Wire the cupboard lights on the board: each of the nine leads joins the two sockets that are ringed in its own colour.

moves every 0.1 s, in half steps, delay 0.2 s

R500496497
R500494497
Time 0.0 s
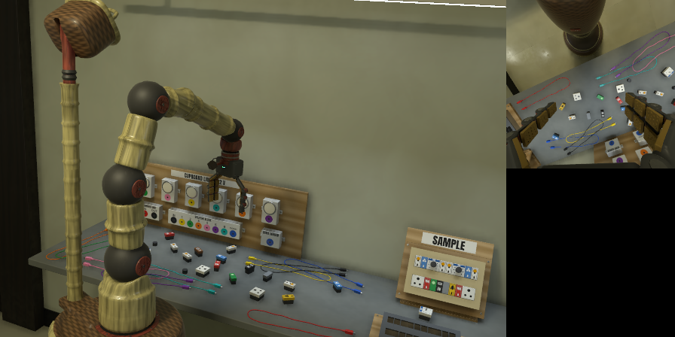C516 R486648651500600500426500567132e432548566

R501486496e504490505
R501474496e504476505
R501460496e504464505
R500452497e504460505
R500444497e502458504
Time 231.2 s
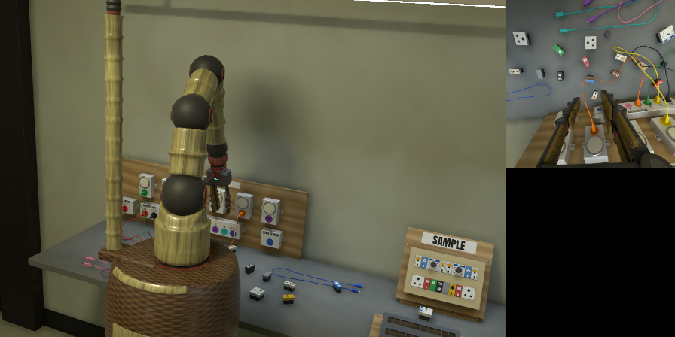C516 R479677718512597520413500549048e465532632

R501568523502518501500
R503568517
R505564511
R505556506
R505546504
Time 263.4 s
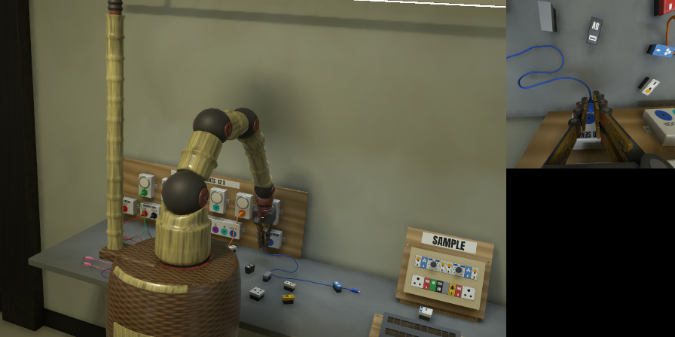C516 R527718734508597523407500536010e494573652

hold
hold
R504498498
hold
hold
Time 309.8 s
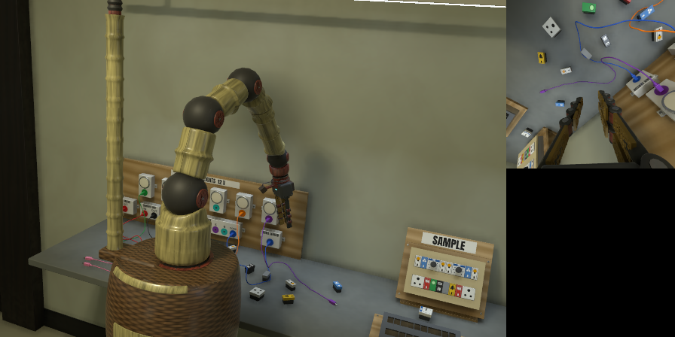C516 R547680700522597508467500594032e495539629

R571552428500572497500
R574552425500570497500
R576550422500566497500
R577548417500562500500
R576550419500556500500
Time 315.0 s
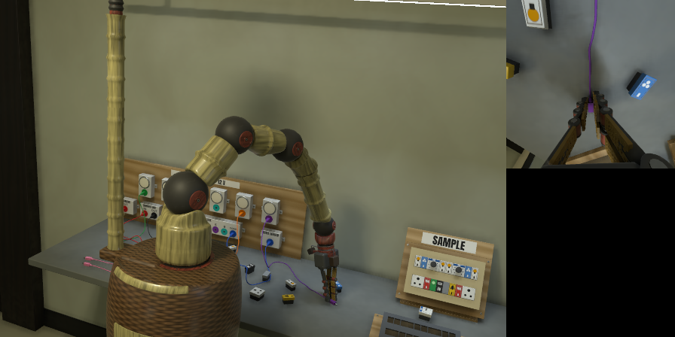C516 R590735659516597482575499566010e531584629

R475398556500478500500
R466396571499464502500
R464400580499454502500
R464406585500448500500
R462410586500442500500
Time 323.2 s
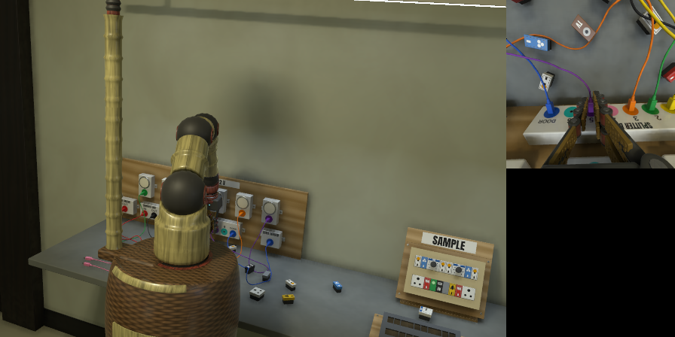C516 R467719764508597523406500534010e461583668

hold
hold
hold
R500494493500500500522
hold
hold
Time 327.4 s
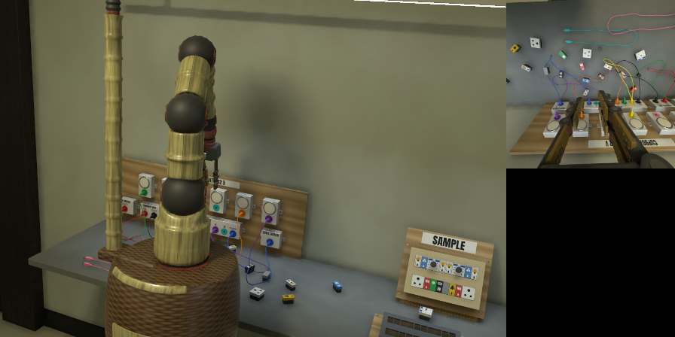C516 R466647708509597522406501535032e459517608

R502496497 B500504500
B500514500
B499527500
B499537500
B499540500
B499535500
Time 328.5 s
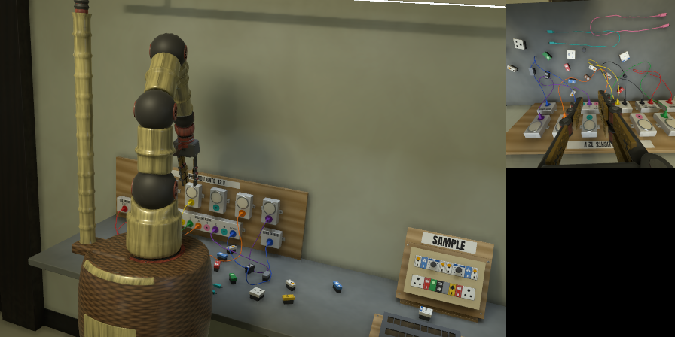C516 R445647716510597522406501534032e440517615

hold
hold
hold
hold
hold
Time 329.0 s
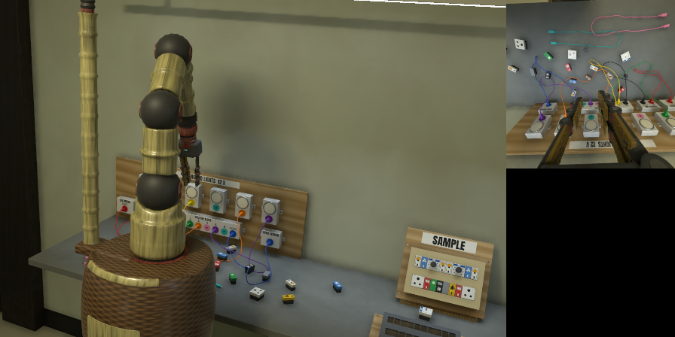C516 R446647715509597522406501534032e440517615

R478514489500494500500
R447534484500486500500
R422552478500474500500
R413558477502462501500
R408564473502452501500
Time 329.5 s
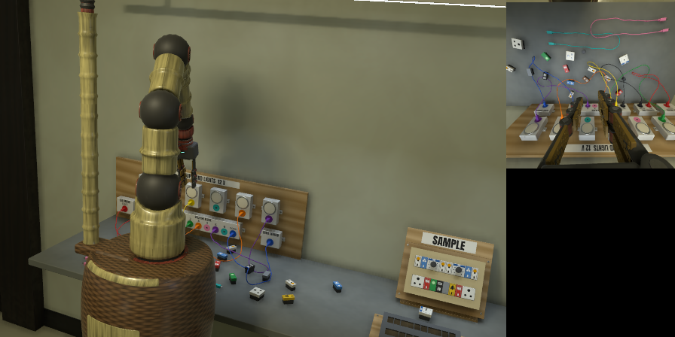C516 R441650714508597523405501530032e438518616

R409566472500446503500
R411566473499440502500
R412568476500434503500
R411568480500432503500
R412568478500430503500
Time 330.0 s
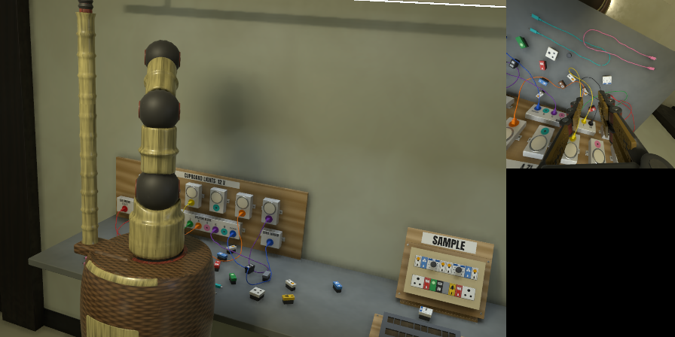C516 R417668708498597524401501487032e431523622

R408564478500430503500
R405560478500432503500
R402556479500434503500
R401554480500438503500
R398552481500442503500
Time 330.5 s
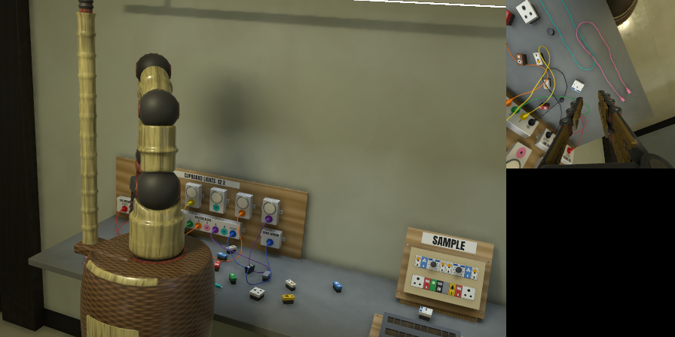C516 R393686703484597518426500432032e422534631

R396552480500448503500
R396556480500458503500
R401558480500470503500
R415560481502484501500
R433560484
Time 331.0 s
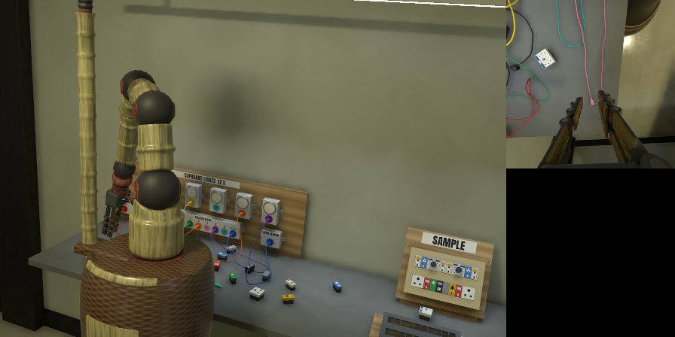C516 R366701698478597508467500406032e408549637

R457556488
R476546492500500503500
R491524496
hold
hold
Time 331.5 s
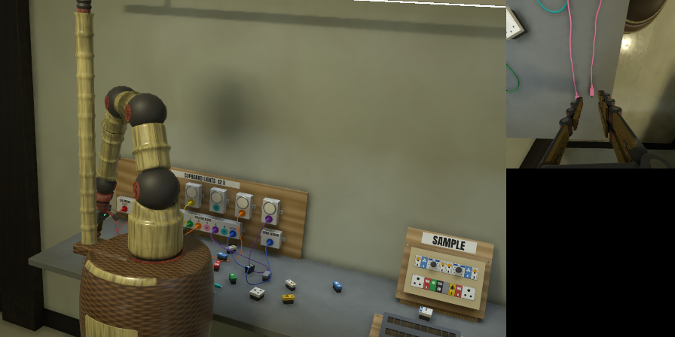C516 R350717694478597506474500403032e397562641

hold
R501498498
hold
hold
hold
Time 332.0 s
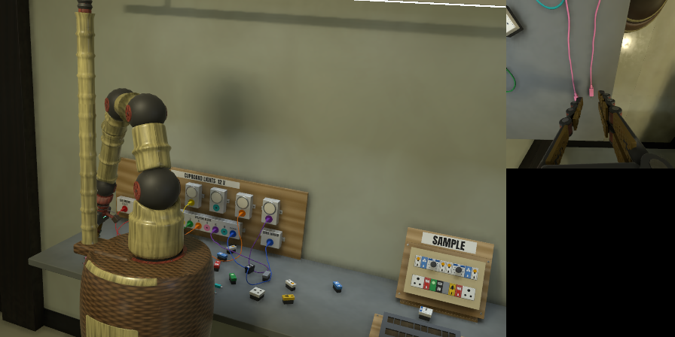C516 R349718694477597506474500403032e396563641

hold
hold
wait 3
R498520496502500501490
R496544495
R497562493
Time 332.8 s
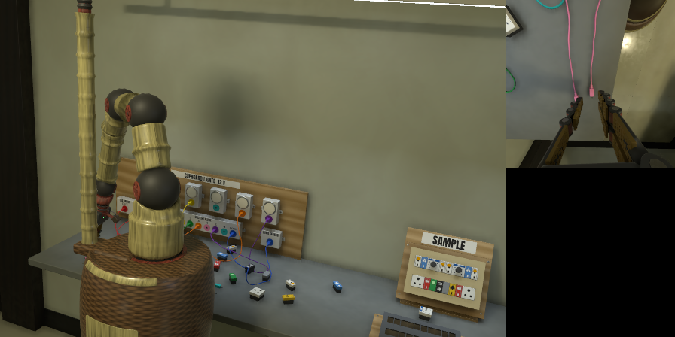C516 R350719694477597506474500404032e396563641

R497560498500502500500
R501552496
R502534497
R502514497
R502502497502500501500
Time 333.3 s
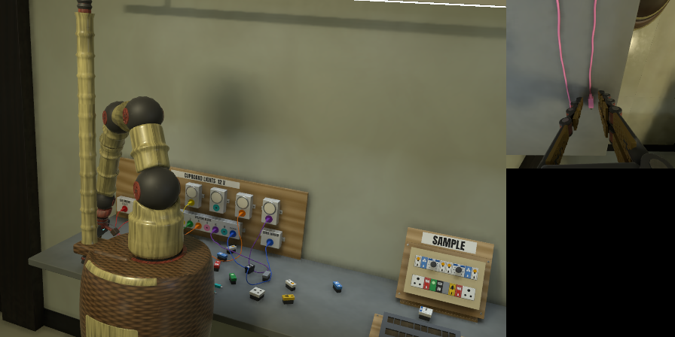C516 R348733694477597506473500404032e394575645

hold
R503502500503500500472
hold
hold
hold
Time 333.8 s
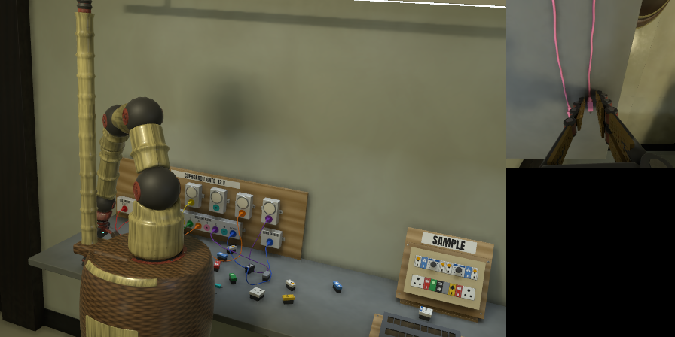C516 R348735694476597506473500404020e394577645

hold
hold
hold
hold
hold
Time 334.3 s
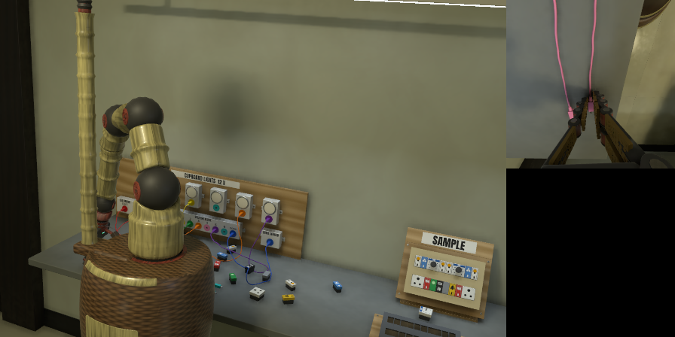C516 R348735694476597507473500404011e394577645

hold
R506470499
R512438501502502501500
R524404500502510501500
R544388494500522500500
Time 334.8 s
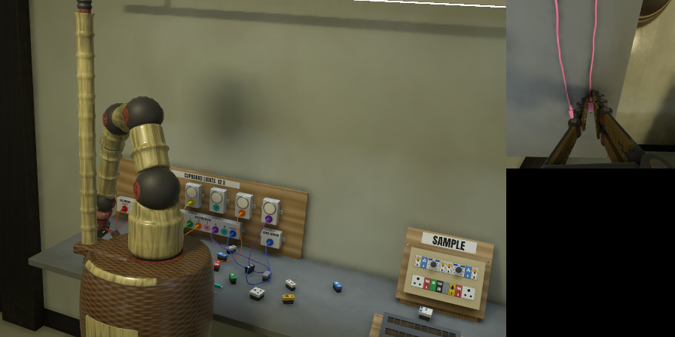C516 R349732695476597507473501404010e394576644

R556380494498538499500
R565382495497550500500
R570386496497558500500
R572390495498562499500
R570396496498564499500
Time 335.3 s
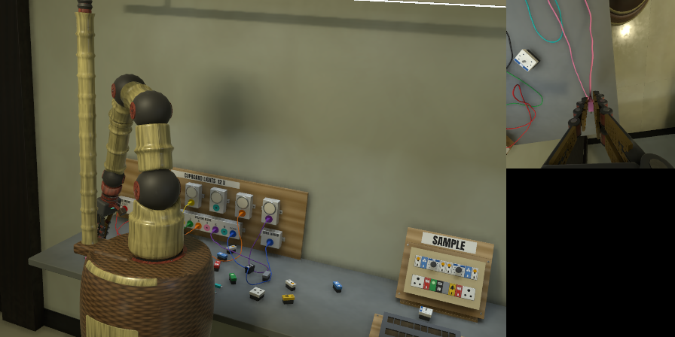C516 R362703694478597515445500417010e403551636

R564400497498566499500
R559400501497566498500
R554394504498566499500
R547386507498568499500
R537376510498570499500
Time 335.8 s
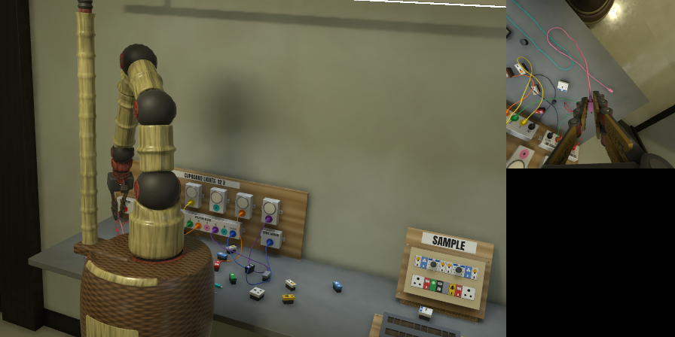C516 R379677694489597523408499460010e413526625

R527368514500566497500
R513364519500562497500
R499364522498556499500
R487364525498548499500
R477366525500532500500
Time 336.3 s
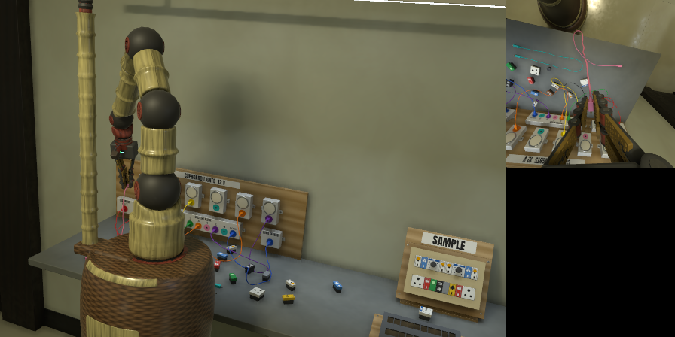C516 R386645698503597524402499517010e421514609

R469366522501516498500
R467366518
R465366514
R466366510
R465366507
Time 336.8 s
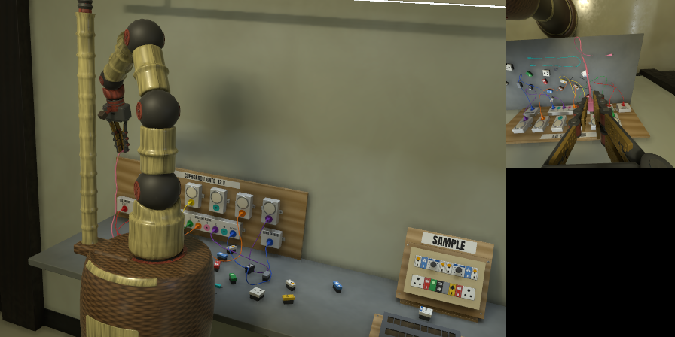C516 R379611704509597523407500536010e423508602

R465368504
R464368501
R464368499
R465368494
R466368493
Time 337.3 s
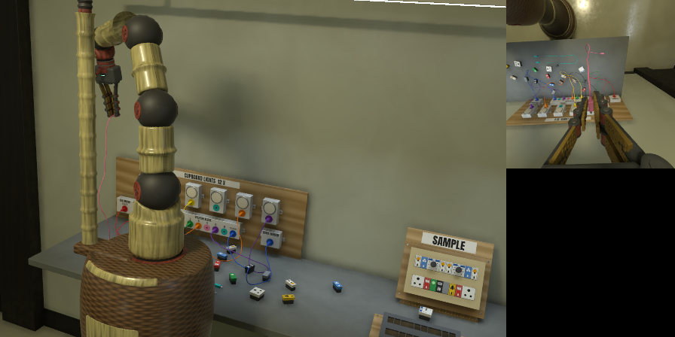C516 R369577706509597523407500536010e421506601

R466368493
R469378492
R471392492
R477412491
R483430490
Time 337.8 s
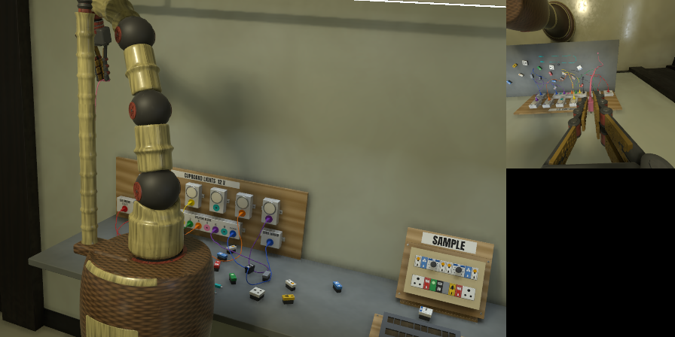C516 R360544704508597523407500536010e415507606

R490452493
R496476495
hold
R504498495
hold
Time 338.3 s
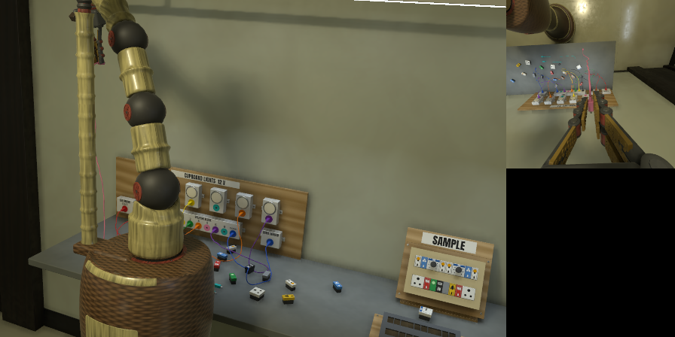C516 R356531703509597523407500536010e409510612

hold
hold
R502498494
R502498494
hold
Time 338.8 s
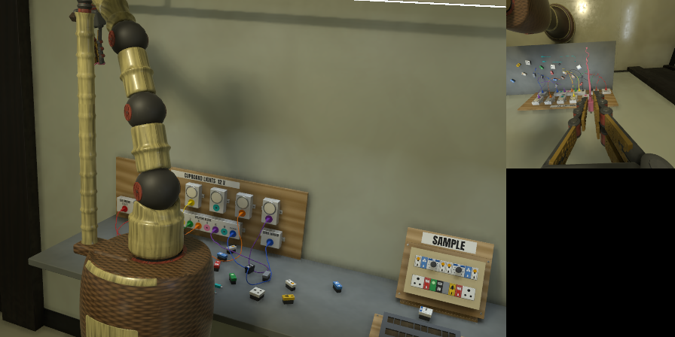C516 R356532703509597523407500536010e409510612

hold
hold
hold
hold
hold
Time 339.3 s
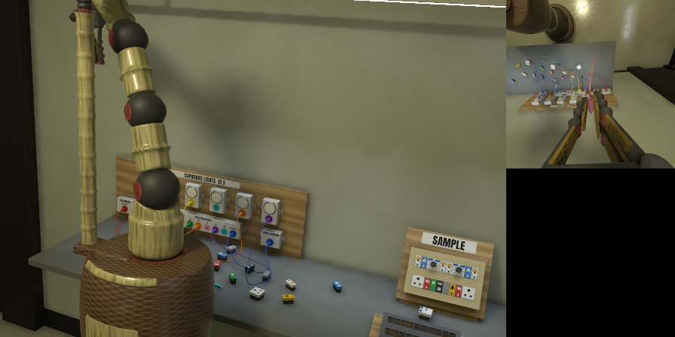C516 R356532703509597523407500536010e409510612

hold
hold
hold
hold
hold
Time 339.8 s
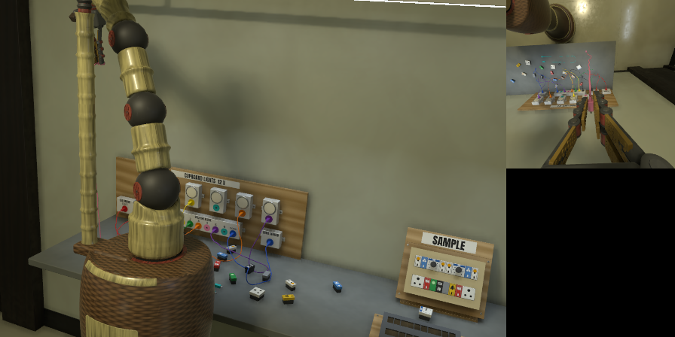C516 R356532703509597523407500536010e409510612

hold
hold
hold
hold
hold
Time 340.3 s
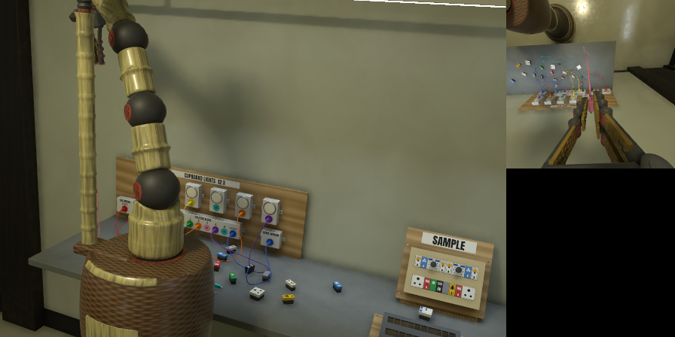C516 R356532703509597523407500536010e409510612

hold
hold
hold
hold
hold
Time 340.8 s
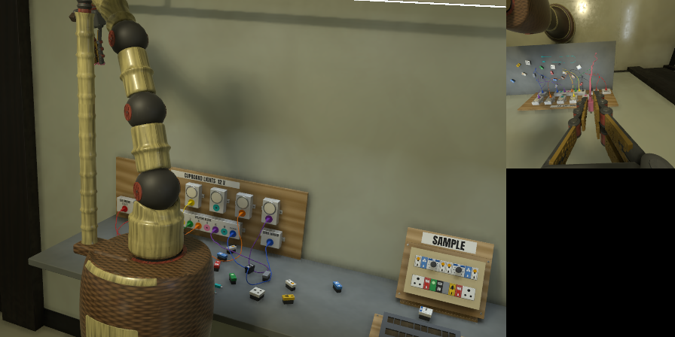C516 R356532703509597523407500536010e409510612

hold
hold
hold
hold
hold
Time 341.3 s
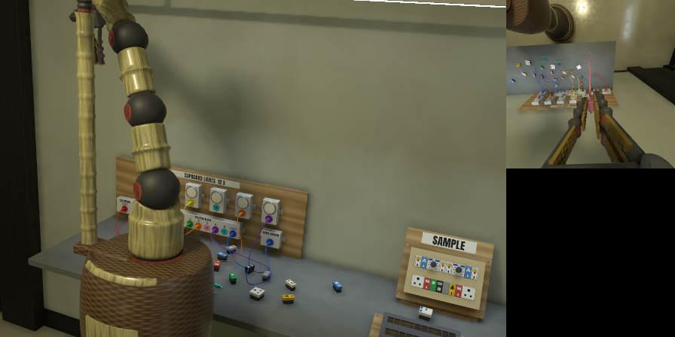C516 R356532703509597523407500536010e409510612

hold
hold
hold
hold
hold
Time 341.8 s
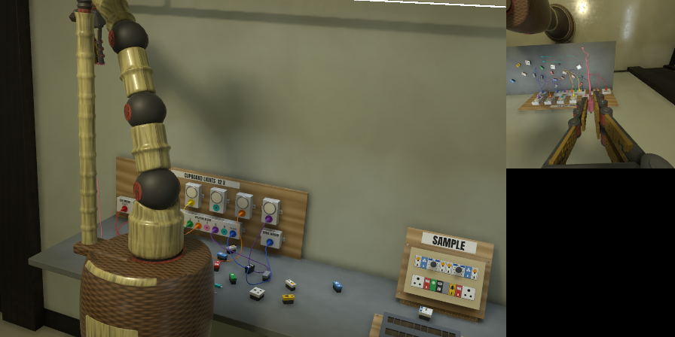C516 R356532703509597523407500536010e409510612

hold
hold
hold
hold
hold
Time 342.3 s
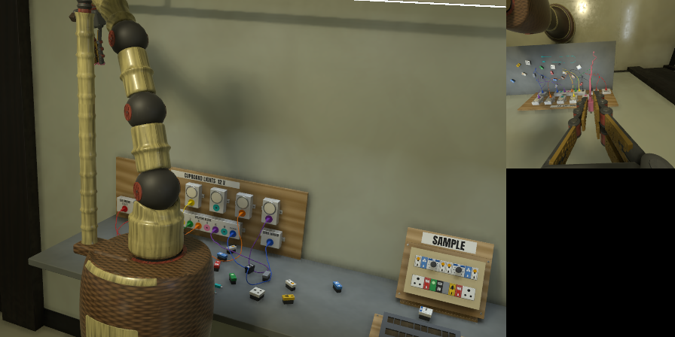C516 R356532703509597523407500536010e409510612

R525486506
R550478516
R557484527
R549504531
R516540529
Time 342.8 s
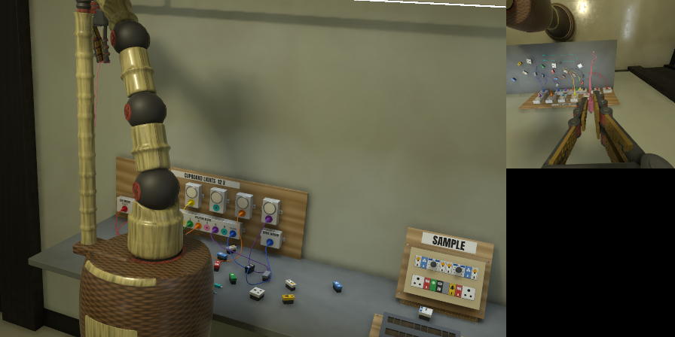C516 R362529706508597523407500536010e411510613

R479570522
R447592516
R433602511500500500500
R437610516
R448612524
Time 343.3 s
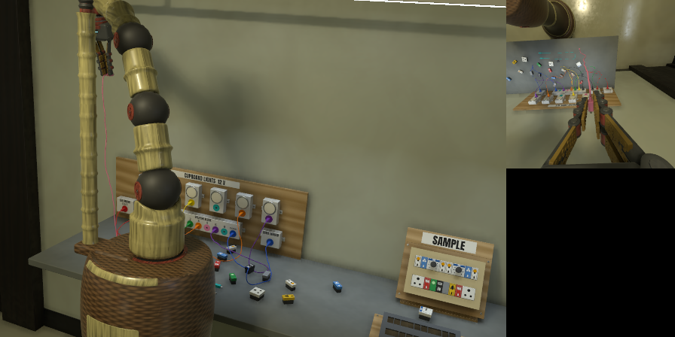C516 R360545714509597523407500536010e411511615

R461612536
R472612546
R481614553
R489612559
R496608564
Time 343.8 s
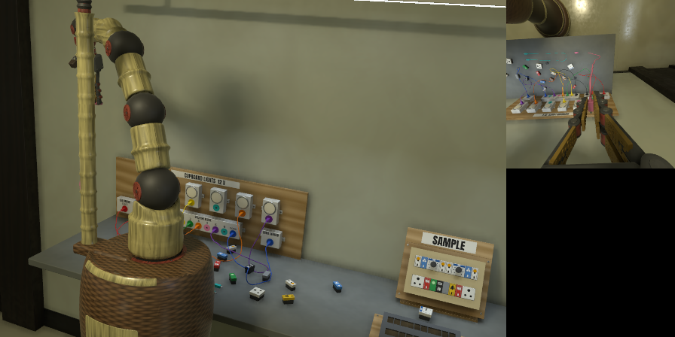C516 R347576723509597522407500536010e404517622

R502606568
R509604573
R515602575
R519600576
R525600575
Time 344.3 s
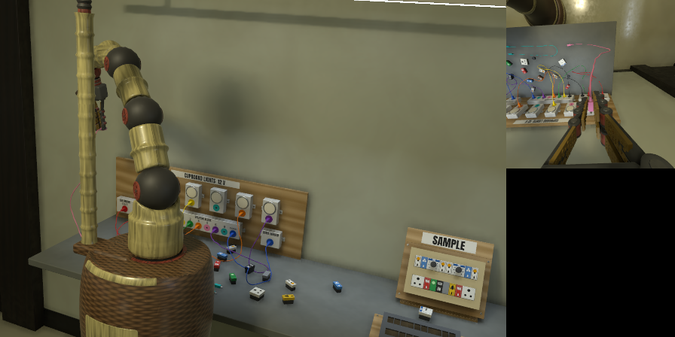C516 R346605742509597522407500536010e398530636

R529602573
R536602570
R542604562
R548604557
R558604547
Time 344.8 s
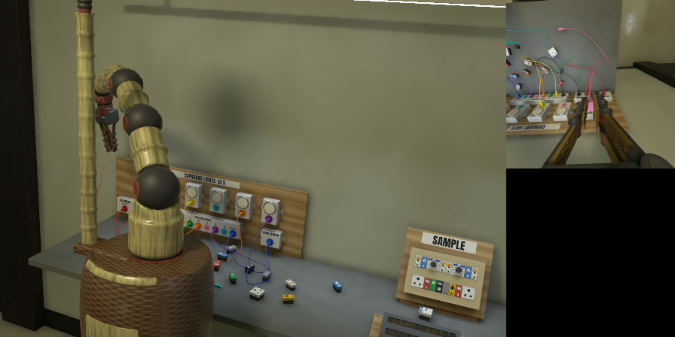C516 R353632762509597522407500536010e396548653

R568602539
R578598525
R588596512
R596588500
R599584493
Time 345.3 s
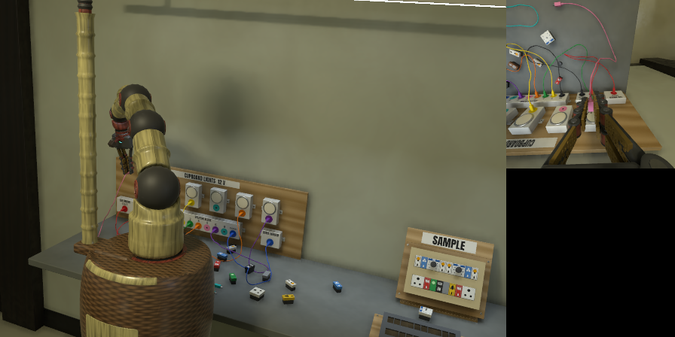C516 R369661773509597522407500536010e401561663

R600580495
R595580505
R582570520
R566558528
R546538536
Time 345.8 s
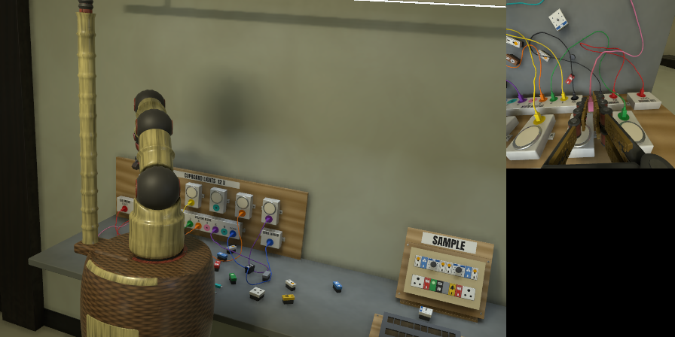C516 R394683775508597522407500536010e413566668

R531524529
R516508516
hold
hold
hold
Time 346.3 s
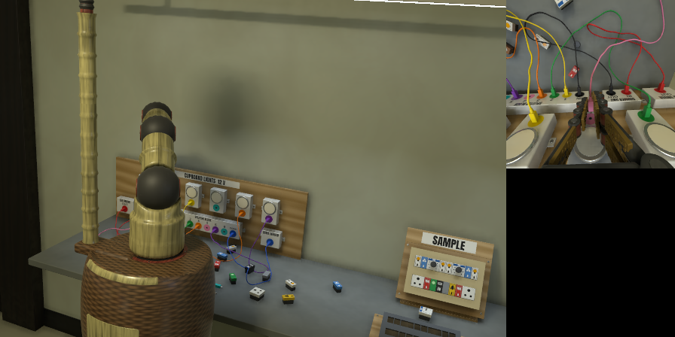C516 R403692783508597522407500536010e418577674

Re497518518
hold
hold
hold
hold
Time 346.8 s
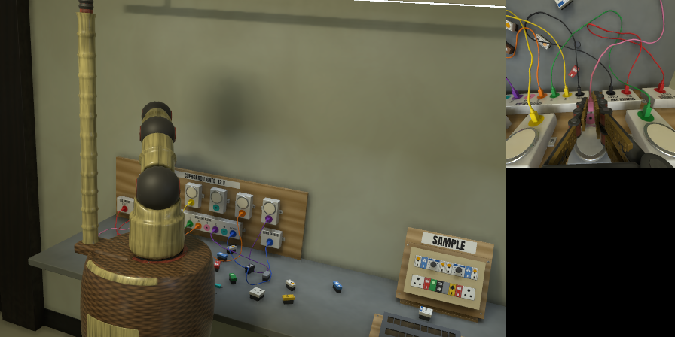C516 R403692783509597522407500536010e418576674

hold
hold
R500494497
R500492497
hold
R502494497
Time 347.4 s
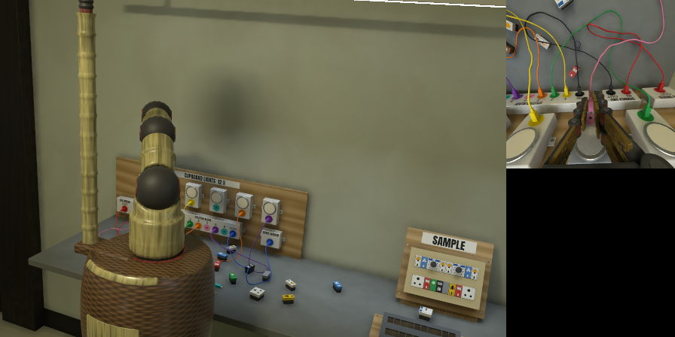C516 R403692782509597523407500536010e418576674

hold
hold
R508496503500496500500
R513496509
R513496512
R509498509500498500500
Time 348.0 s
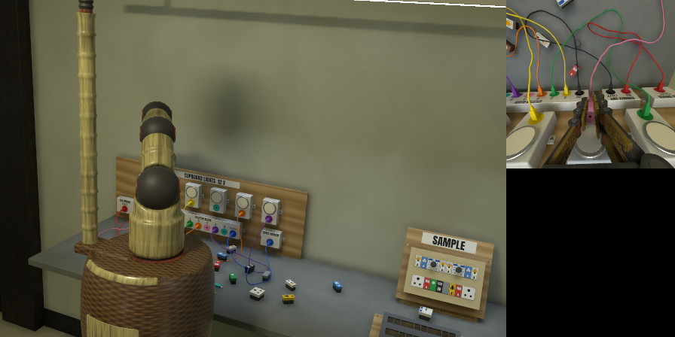C516 R404691784508597523406500535010e418576674

R507494507
R505494506
R507494510
R508492513
R508492516
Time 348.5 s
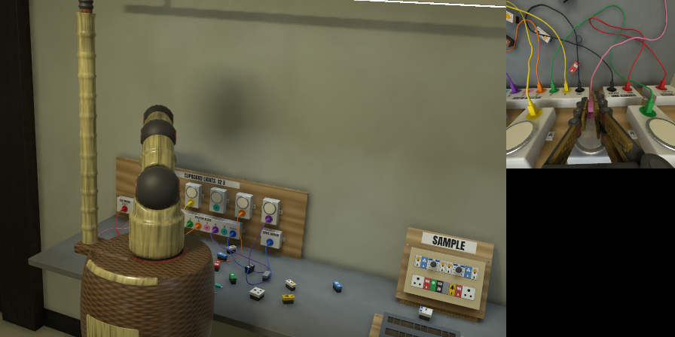C516 R405692786508597522406500534010e419580676

R510492520
R510490520
R510490520
hold
hold
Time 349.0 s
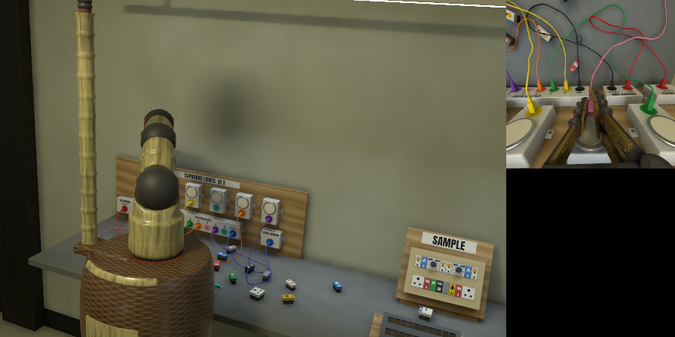C516 R406692788508598520406500534010e420584678

R506494509
R502494501
R499496494
R500496490
R500496490
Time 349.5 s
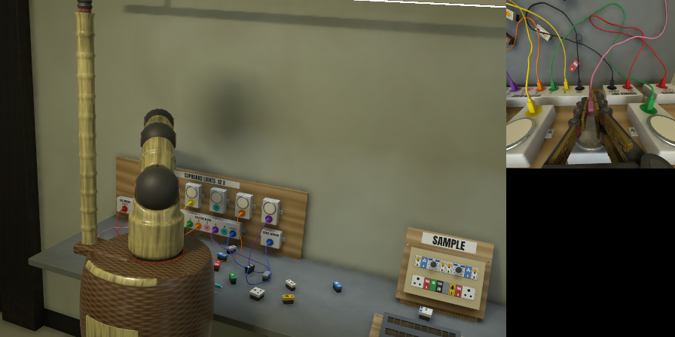C516 R406692788508597521406500534010e420584678

hold
hold
R500496490500500500522
hold
hold
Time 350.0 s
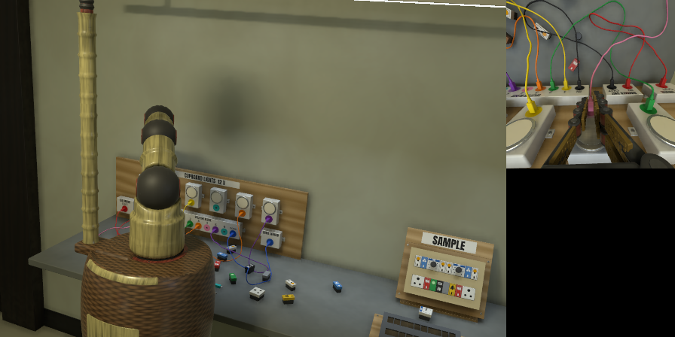C516 R406692788508597523406500534010e419580676

hold
hold
hold
hold
hold
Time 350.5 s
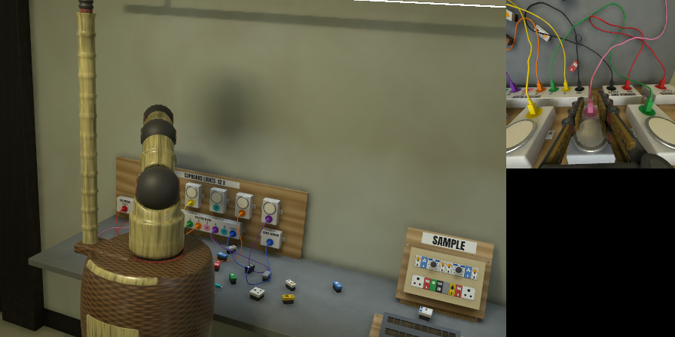C516 R405691786508597523406500534031e419579676

R502494497
hold
hold
hold
hold
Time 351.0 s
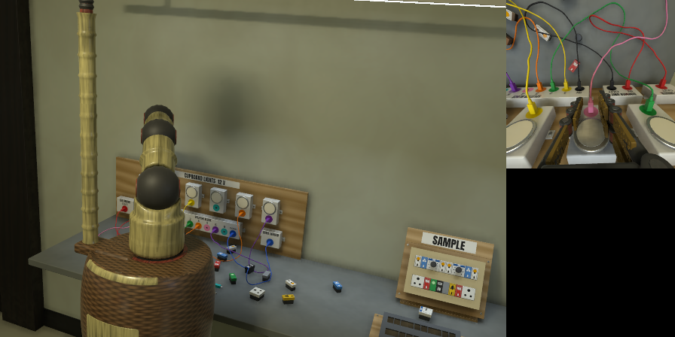C516 R405692787508597523406500534032e419580676

R498464489
R494430481
R490396473500504500500
R486392461500508500500
R479410448500518500500
R470446432500528500500
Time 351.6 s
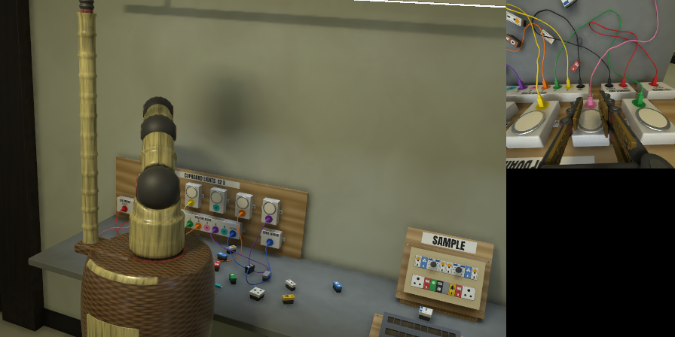C516 R404680784508597523406500534032e419570672

R460490412497540500500
R452522399498550499500
R452554396498560499500
R455570401500566500500
R459572404499570502500
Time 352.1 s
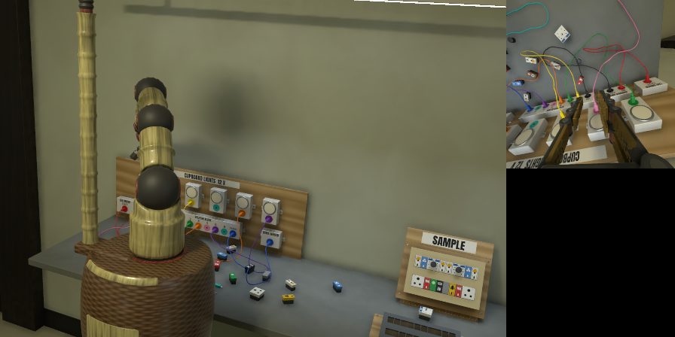C516 R395670765514597520420499560032e413554661

R456564404499572502500
R454558400499572502500
R453556397500572500500
R455552398500568500500
R456554397499564502500
